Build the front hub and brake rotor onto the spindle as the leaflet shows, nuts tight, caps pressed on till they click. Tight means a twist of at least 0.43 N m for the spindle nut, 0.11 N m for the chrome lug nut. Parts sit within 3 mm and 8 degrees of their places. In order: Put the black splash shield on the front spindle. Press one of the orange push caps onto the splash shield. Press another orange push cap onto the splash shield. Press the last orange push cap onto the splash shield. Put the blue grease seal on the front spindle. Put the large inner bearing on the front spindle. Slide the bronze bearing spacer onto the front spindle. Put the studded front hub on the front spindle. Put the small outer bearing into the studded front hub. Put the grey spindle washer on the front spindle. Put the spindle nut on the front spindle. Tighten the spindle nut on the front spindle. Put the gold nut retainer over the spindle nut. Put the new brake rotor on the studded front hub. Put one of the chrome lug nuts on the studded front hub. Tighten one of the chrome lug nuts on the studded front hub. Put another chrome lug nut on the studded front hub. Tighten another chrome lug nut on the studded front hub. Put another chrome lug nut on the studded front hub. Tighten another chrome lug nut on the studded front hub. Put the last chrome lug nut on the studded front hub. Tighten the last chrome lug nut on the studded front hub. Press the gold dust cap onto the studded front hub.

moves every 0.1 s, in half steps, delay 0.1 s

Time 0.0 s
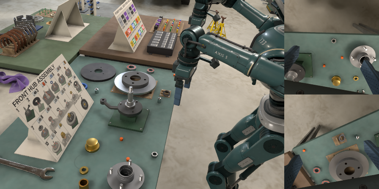C535 R571626552499600500458500409110e620584607 L541629439499600500459500409110e601585396

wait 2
L498500500500500502500
L494502500500500506500
L490504501497502510500
L486504503497502514500
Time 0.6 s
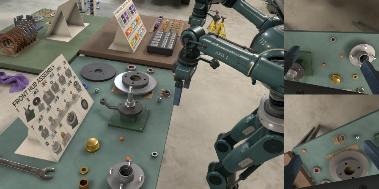C535 R571626552499600500458500409110e620584607 L540629439496600500459498409110e601585395

L482502503497504518500
L477502506496504524500e503522490
L473500510498506528500
L469496514498508532500
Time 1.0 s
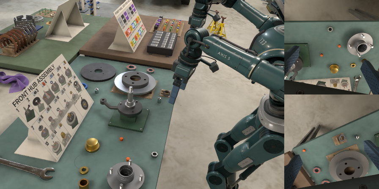C535 R571626552499600500458500409110e620584607 L536630440482598497457489410110e602588394

L467490517497508536500e503524490
L464482527499510542500e501530490
L461474535500514546500e499534490
L462464545502516550500e499532492
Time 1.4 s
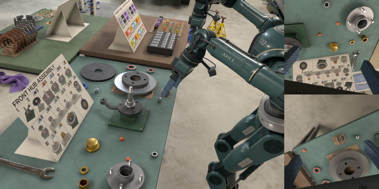C535 R571626552499600500458500409110e620584607 L527626446451587499456474414110e603595391

L464452555504518554500e496530494
L469440568507522559500e494534496
L476426580513526561500e492536495
L483414593519528564500e486534499
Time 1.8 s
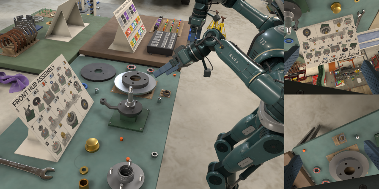C535 R571626552499600500458500409110e620584607 L521616457423563510457461419110e602600390

L492406602527532564500e484534501
L500406604534536559500e482534503
L504414599538540549500e482526505
L503436587539540535500e483520507
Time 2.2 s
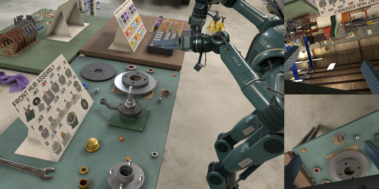C535 R571626552499600500458500409110e620584607 L520596478410520539456458421110e598608391

L504454575538542525500e485516507
L505472567533544517500e485516507
L511482563527546512500e483516509
L519492562521548512500e481514511
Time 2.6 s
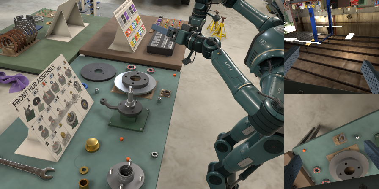C535 R571625552499600500458499409110e620584607 L522587496429489570435470430110e593614393

Re500496500 L537498565513552517500e479510512
L559508571500556524500e475510512
L582516575489560535500e471510518
L599530574478558546500e468506520
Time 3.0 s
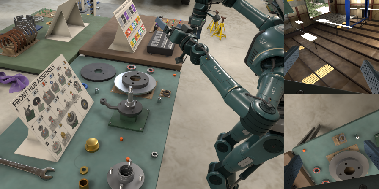C535 R571626552499600500458500409110e620584607 L533587510464478591419459458110e588616396

L609552571466556554500
L604560558463550559500
L595572543461546561500
Re500500498 L580580530459542561500e472488522
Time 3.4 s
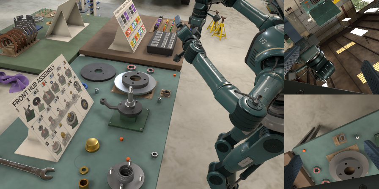C535 R571626552499600500458500409110e620584607 L555600523506498600437422502110e581616401

L565586519457538563500
L549590510455534563500
L530594498455530559500
L511590489455526557500e480478523
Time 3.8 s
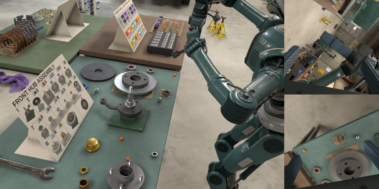C535 R571626552499600500458500409110e620584607 L566619526523537590482411541110e575613406

L495584482456522555500e480476523
L482576475454518553500e482474521
L470568470454514549500e482478521
L463558465456510547500e484478523
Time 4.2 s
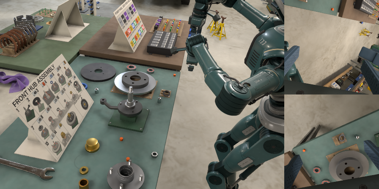C535 R571626552499600500458500409110e620584607 L563635521513571569521430568110e572608411

L455548462459508543500e486478521
L451536462461504541500e488476519
L449526464463502537500e488476519
L450518466467498534500e491478517
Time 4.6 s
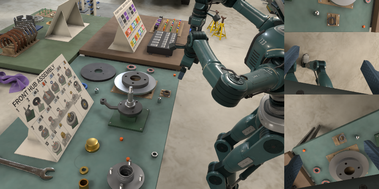C535 R571626552499600500458500409110e620584607 L553644513491589545540461583110e569604414

L452510466469498532500e490482519
L458504469474496528500e493484517
L464498475478496522500e495482512
L468496477482496519500
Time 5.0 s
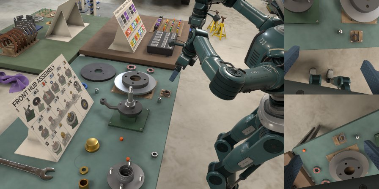C535 R571626552499600500458500409110e620584607 L544645507473592529543485589110e568601417

L473496482485496517500
L479496486489496513500
L487496491493498510500
hold
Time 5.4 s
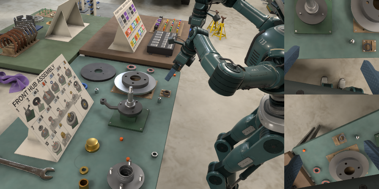C535 R571626552499600500458500409110e620584607 L539644503463591519542498591110e567598419

L498500498498500502500
hold
L500500500
hold
B502500501
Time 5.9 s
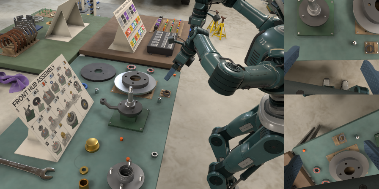C535 R571626552499600500458500409110e620584607 L538644503461590518542500591110e567598419

B509500503
B520500508
B533499513
B544499517
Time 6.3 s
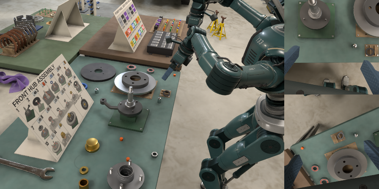C535 R565625553499600500459499409110e616584608 L534644503461590517541500591110e565598420

B553499520
B559500522
B564500524
B566500525
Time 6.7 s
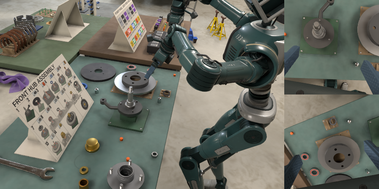C535 R538626557499600500466500406110e582584616 L510644505460590514534500594110e545598424

B565499525
B563499525
B558499523
B550500519
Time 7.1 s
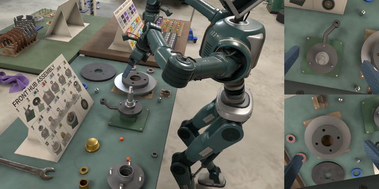C535 R509626559499600500473500404110e550584621 L485644505459591511527500596110e527598427

B541500515
B531500512
B519499508
hold
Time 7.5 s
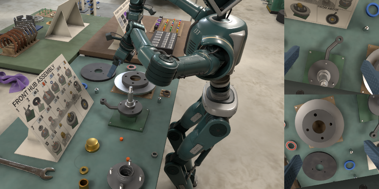C535 R495626559499600500476500403110e535584622 L473644504459591510524500597110e519598427

hold
hold
hold
hold
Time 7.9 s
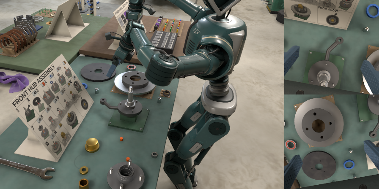C535 R495626559499600500476500403110e533584622 L474644504459590510523500597110e518598427

hold
hold
R500502500 L500502500
R500510500e500510500 L500510500e500510500
R500522500e500524500 L500522500e500524500
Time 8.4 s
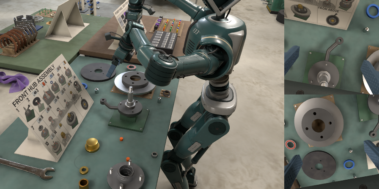C535 R495626559499600500476499403110e533585622 L473644504459590510523500597110e518599427

R500528500e500530500 L500528500e500530500
R500522500e500522500 L500522500e500522500
R500508500
L500500500
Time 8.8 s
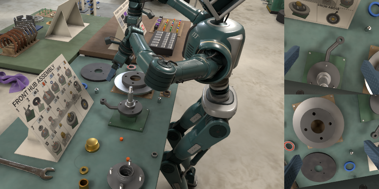C535 R495631559499600500476500403110e533589623 L473649504459591510523500597110e518603427

hold
hold
R489512517498516496460 L492510519500498500460
R477526536498536494460 L485522541500494502460
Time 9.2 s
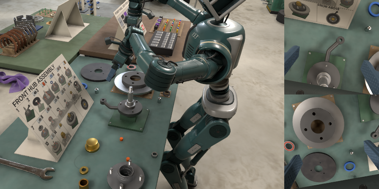C535 R495631559499600500475499403110e533590623 L473649505458590510523500597110e517603429

R463542557497556490460 L473536564500490504460
R452552571493572487460 L468544580502488504460
R448558576491580487460 L463548589502488504460
R446558578489580489460 L463550593502488506460e446506600
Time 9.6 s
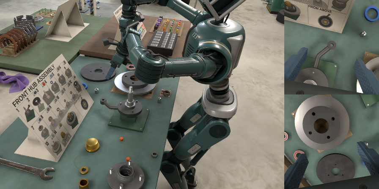C535 R487640572506600494436500423079e534596630 L467657519456590507516500599074e505604445

R446558578487582491460e513534539 L463550593502488506460
R444560580487582493460 L463550593502488506460
R442558578484582495460 L463550591502486504460
R440560578484582497460 L463552593502486504460
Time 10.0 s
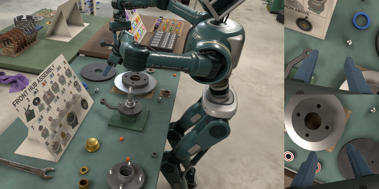C535 R475653589505598480403500474043e537605638 L459668539453588503507500600038e496607467

R440558578484582501462 L461548593500488506466
R438558579486582503500 L463548593500488506500
R436556581486582505500 L463548593502488506500
R436556581485580509500 L463550589502488506500
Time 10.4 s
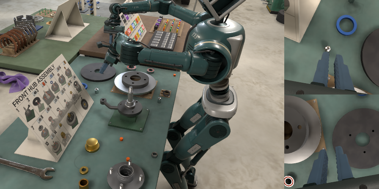C535 R462665606489595469406501534007e540613644 L451678559450587498497501600002e494616491

R435556583487582511500 L468550576500488506500
R435558585489584513500e505524510 L475548560500490504500
R435556585493582513500 L485546537
R437556585495580516500 L491540515
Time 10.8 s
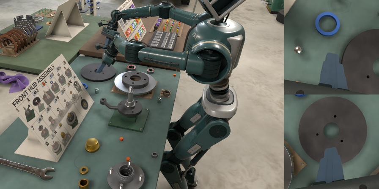C535 R450676622468591473436501577000e541618646 L445688572448585494489501599000e498623507

R446554572495570516500 L496524504
R457552557497558514500
R473548534499534508500
R487542513
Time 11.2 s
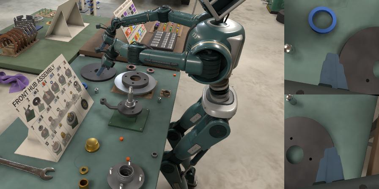C535 R439688638449586491483501599000e539624644 L444693575448585494489500599000e500627511

R494524502
R498508500
hold
R500500498
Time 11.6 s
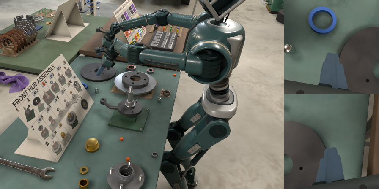C535 R437693640448585494488500599000e538627641 L444693575448585494489500599000e500627511

hold
hold
R498516496 L496516504
R496532494 L493530510
R496540494 L493540511
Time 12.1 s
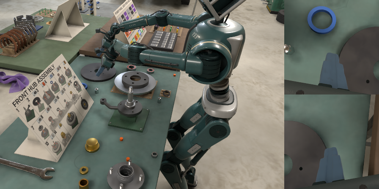C535 R437696640448585494488500599000e538628641 L444695575448585494489500599000e500628512

R498538496 L495538510
R500534496 L498536506
R498530498 L498530504
R500524498 L498524502
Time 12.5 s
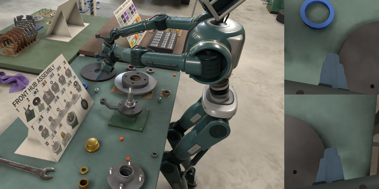C535 R436704639447585494488500599000e536634637 L443704577448585494489500599000e504634517

R500520496 L500520504
R501512492 L501512508
R501504490 L499504510
R503500488 L499500512
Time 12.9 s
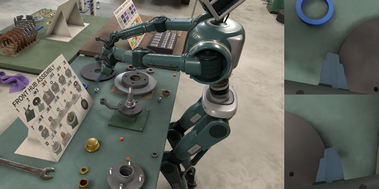C535 R436707638447585494488500599000e536636636 L443707578448585494489500599000e505636519

R503500486 L499500512
R501500484
L501500512
hold
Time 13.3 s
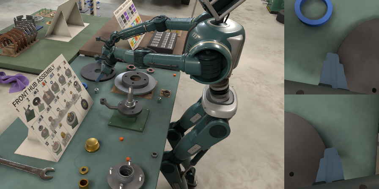C535 R437707638447585496490499599000e536635637 L442707578448585492488502599000e507637521

hold
R499484484 L501484510
R499468482 L501468510
R502452480 L504450506
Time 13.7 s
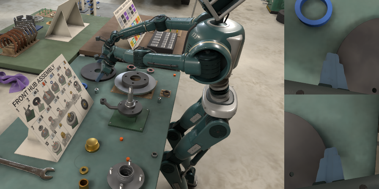C535 R436705638448585496490499599000e536633638 L442705578448585492488502599000e506636520

R506444476 L506444502
R508440469498500502500 L506440496504504502500
R515438463498502500500 L507436489504506502500
R524430450496504500500 L510428475504508500500
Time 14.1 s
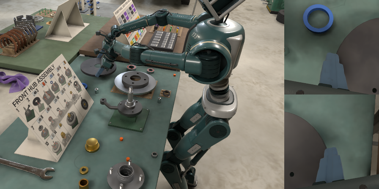C535 R438695636447585497491498600000e538627641 L443695576447585493489502599000e502630516

R533424438496506500500e517428519 L515422463504510500500
R537420431498506502500 L518420455504512500500
R538420429498506502500 L518420453504512500500e482436416
R540418427496508500500 L518418451504512500500
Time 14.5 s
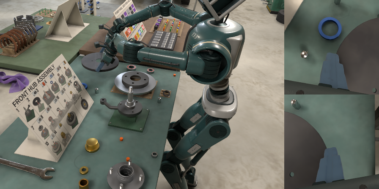C535 R446679624447585501499498600000e542610646 L446679565447585497497502600000e495616496

R540420429496508500500 L520420453504512500500
R540424427496506502500 L520422453504512500500
R540426425496506502500 L522422450504512500500
R544432419496508500500 L524432444504512500500
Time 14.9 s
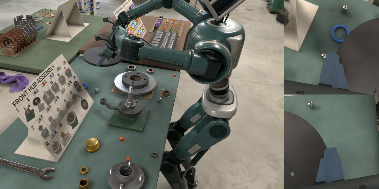C535 R453666613447585504506499600000e545601646 L449665554447585501504502600000e495608484

R547442411498508500500 L527444438504514500500
R551458406498508502500 L529458432504514500500
R554472402496508502500e491458465 L532470426504512500500
R554482400496506502500e483464459 L534482424502512500500
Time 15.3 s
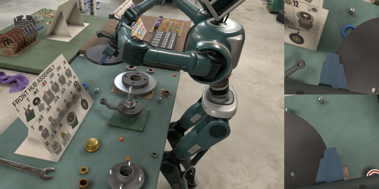C535 R464656595448585509516499599000e544590640 L456656536447585506513501599000e499602460

R554490398498506502500e477472454 L536490425502512500500
R554494398498506502500e474476446 L536494423504512498500
R554494398496508502500 L536494423504512498500
R556492398496508502500 L536494423504512500500
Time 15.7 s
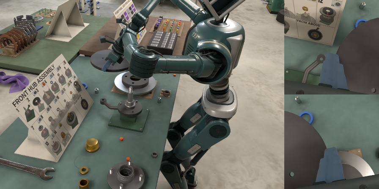C535 R475655576449585513523498597000e539585629 L462655518448585510520501598000e507604440

R556494398496506502500 L536494423502512500500
R554494398498506502500 L538494423502512500500e570516419
R552494400498508502500 L538494425504512500500e578518424
R554494400496508502500 L538496425504512500500
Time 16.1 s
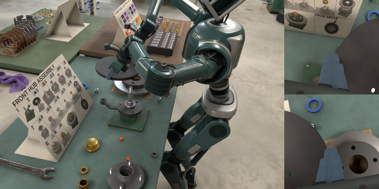C535 R486656557450585518530498595000e534582614 L469655501449585514528501596000e522608422

R554494398496508502500 L536496423502514498500
R552498402496508502500e491492407 L536498427502514498500
R552504404496508502500 L534504428504512500500
R544514419498506502500 L531516442504510500500
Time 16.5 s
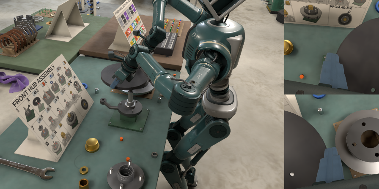C535 R496656540451585521537498593000e531580599 L475656485451585518535501594000e537614412

R535526435498504502500 L525528458502510500500
R522538454496502502500 L518538473
R513544467 L515544483
R506546478 L513548493
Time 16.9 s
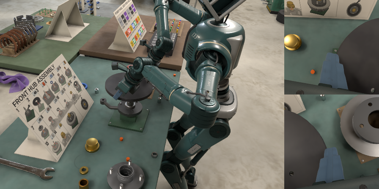C535 R503663529452585523541498591000e530583584 L479663476451585520539501592000e552620406

R503550486 L510552501
R501550490e485536489 L508552505
R499548492e480550496 L506550506
R499540492e480554504 L505542508
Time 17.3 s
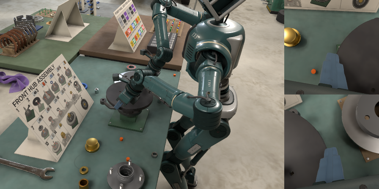C535 R503675527452585523541499591000e527590580 L480674474451585520539501592000e554622406

R498532494e483548507 L505532508
R498516494e490530505 L505516508
hold
hold
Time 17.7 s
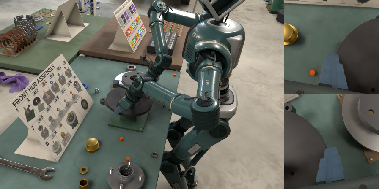C535 R503681527452585523541498591000e524600581 L480681474451585520539501592000e553622406

hold
R500498494494496496500 L507500509500500494500
R500500496493496491500 L511504511497500488500
R500506496492496493500 L511510511499500490500
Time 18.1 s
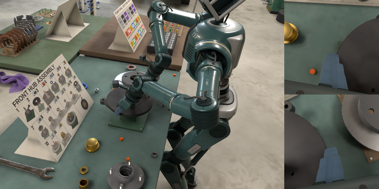C535 R504682528455587521540499592000e523601583 L480682474454587518539501592000e551621406

R498512496 L507516511
R501516492 L505518508
R499516492 L505516508
R499508492 L505508508
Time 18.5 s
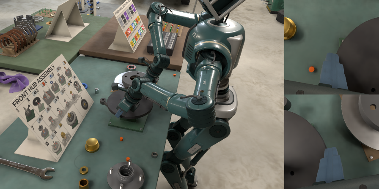C535 R504686528457588520539499592000e523603583 L481686474456588517538501592000e550621407

hold
hold
R498498494 L503498510
R498502494 L503502510
R498504494 L503504510
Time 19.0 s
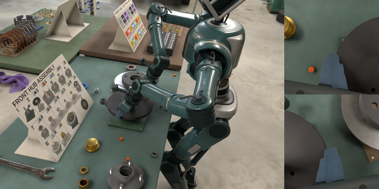C535 R504687528457588520539499592000e522604583 L481687474456588517538501592000e549621407

R498504494 L505504510
R498504494 L505504510
R499504492e498514502 L505504508
R499504492e495524508 L503506508
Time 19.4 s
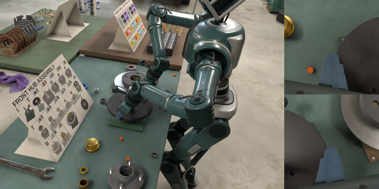C535 R504689528457588520539499592000e522605583 L481689474456588517538501592000e549621407

R499502492e495524508 L503506508
R498500494
hold
hold
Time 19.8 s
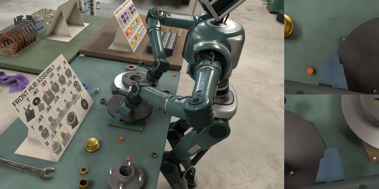C535 R504690528456588519539499592000e521609584 L481690474456588517538501592000e549622407

hold
R499504492 L505504508
R499510492 L505512508
R499508492 L503510508
hold
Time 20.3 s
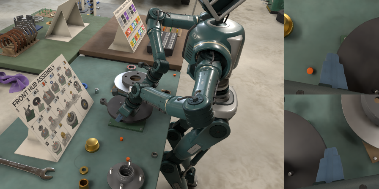C535 R504692528456588520539499592000e521610583 L481691474455588517538501592000e548622407

R497502492498498500500
hold
hold
R500500500 L500504500
